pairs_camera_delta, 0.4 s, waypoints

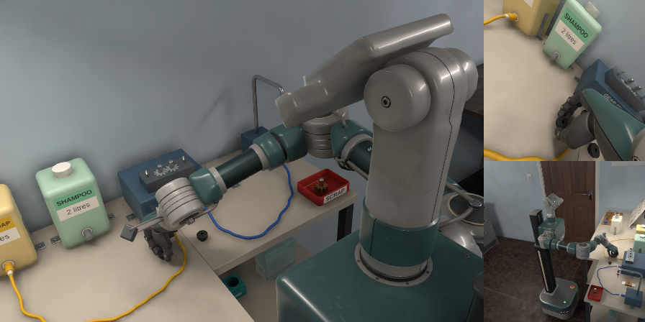R -179 205 955, 7 84 54, -63 -38 68, 19, tips 15 28 124, 24 61 125, 7 62 125, -10 40 64, -21 39 58. Base. Camera 1491, -7 -84 -54

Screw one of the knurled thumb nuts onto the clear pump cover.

position x=-2 y=-12 z=-7 rotation rx=-0.1 ry=-0.4 rz=-0.2 grip=-15 thumb thumb_x=+1 thumb_y=+11 thumb_z=-3 index index_x=-1 index_y=-7 index_z=-2 middle middle_x=-1 middle_y=-7 middle_z=-2 ring ring_x=+0 ring_y=+0 ring_z=-4 little little_x=+1 little_y=+1 little_z=-3 | base forward=+0 left=+0 turn_left=+0.0
